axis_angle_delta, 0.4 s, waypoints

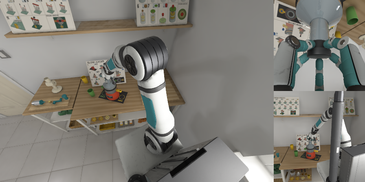R 696 112 1070, 63 11 -77, 51 69 51, 38, tips 0 -28 146, 27 -9 146, 19 25 147, -13 17 143, -30 -10 147. Base. Camera 10 154 1647, 56 -28 -78, -45 -89 0

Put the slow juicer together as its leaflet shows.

position: 0.0 0.0 0.0; gripper: 4.1; thumb: 0.0 -0.1 0.0; index: 0.2 -0.1 0.0; middle: 0.1 0.1 0.0; ring: -0.1 0.1 0.0; little: -0.1 0.0 0.0
